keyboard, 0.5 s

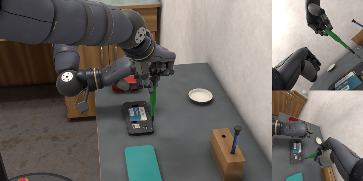R 36 463 713, 9 100 0, 49 -4 87, 1, tips 14 38 124, 15 62 125, 7 45 62, -10 43 56, -21 40 52. L 38 528 831, 85 49 20, -51 86 5, 0, tips 21 -44 81, 17 -48 124, 6 -44 74, -10 -40 66, -23 -38 60. Base. Camera 1489, 0 56 83, 100 1 0

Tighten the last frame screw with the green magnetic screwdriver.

R> d2 s1 q33 x1
